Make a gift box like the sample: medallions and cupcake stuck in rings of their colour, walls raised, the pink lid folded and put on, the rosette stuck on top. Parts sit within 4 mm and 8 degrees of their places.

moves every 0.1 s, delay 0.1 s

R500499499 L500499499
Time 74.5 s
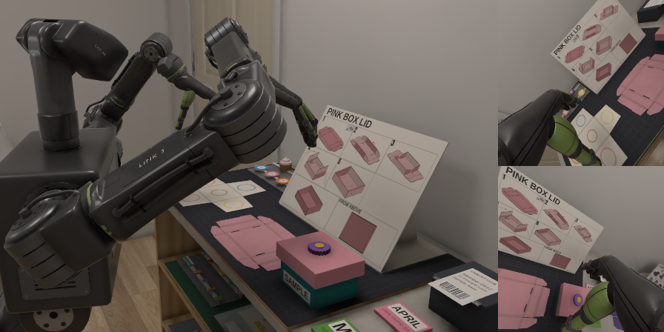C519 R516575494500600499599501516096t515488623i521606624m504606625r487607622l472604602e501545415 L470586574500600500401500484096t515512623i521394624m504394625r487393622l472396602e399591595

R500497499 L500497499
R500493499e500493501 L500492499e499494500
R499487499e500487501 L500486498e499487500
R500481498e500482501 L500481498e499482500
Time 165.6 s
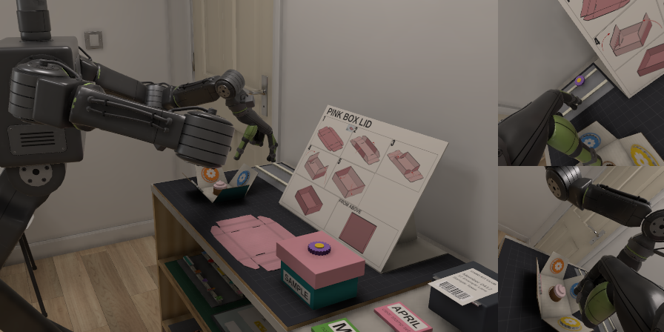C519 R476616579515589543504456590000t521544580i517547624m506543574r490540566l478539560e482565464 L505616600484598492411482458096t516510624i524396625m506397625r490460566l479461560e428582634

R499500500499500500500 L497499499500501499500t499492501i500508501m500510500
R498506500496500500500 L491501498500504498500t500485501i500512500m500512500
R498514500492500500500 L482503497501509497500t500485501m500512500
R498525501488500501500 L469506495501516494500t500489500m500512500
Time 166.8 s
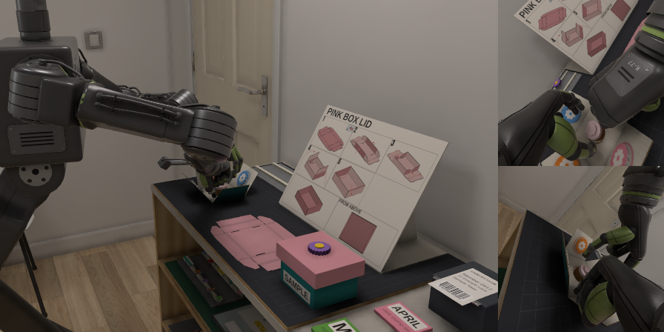C519 R476637580514596524504475597000t521544580i517547624m506543574r490540566l478539560e483566477 L480627596500600500400500504061t515491625i524415625m506415625r490460566l479461560e400588649

L499500499t500501500i500500501m500501500
Lt500501500i500500501
Lt500501500i500499500
R500501499 L500500499
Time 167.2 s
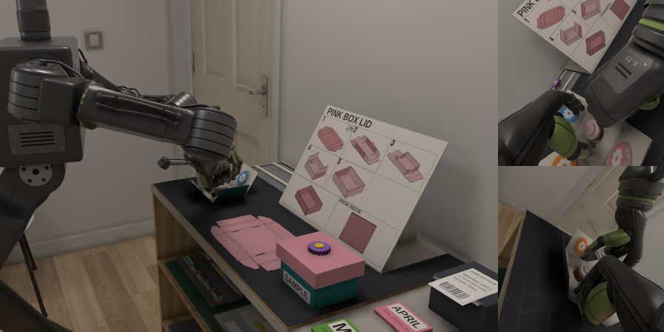C519 R475637580514596524504475597000t521544580i517547624m506543574r490540566l478539560e483566477 L480628596501600500400501504060t515491625i524415626m506416625r490460566l479461560e400588649

R500506499 L500504499i500500499
R499509499 L499509499
R499509499 L499515499
R500506499 L500517499
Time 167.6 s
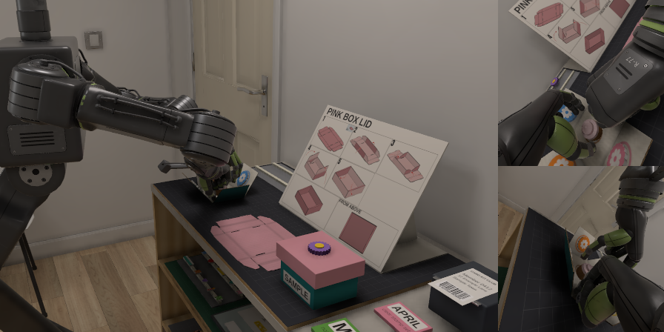C519 R475640581514596524504475597000t521544580i518546624m506543574r490540566l478539560e482569477 L480632596501600500400501504060t515491625i524416625m506416625r490460566l479461560e399590649

R500505498 L500514499
Ri500502501 L500510499
R500505498499500500500i500503501
hold
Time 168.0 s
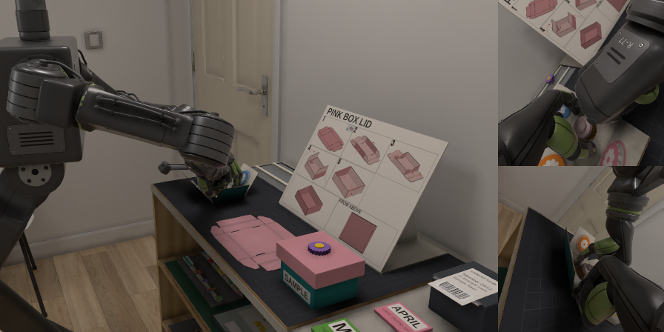C519 R476640581514596525504474597000t521544580i518546624m506543574r490540566l478539560e482569477 L480637596501600500400501504060t515491625i524416625m506416625r490460566l479461560e398591648

Ri499503501
L499499500
Lt500493500i500509500m500508500
Ri499504501 Lt500489500i500512500m500512500
Lt500489500i500512500m500512500
Lt500490500i500510500m500510500
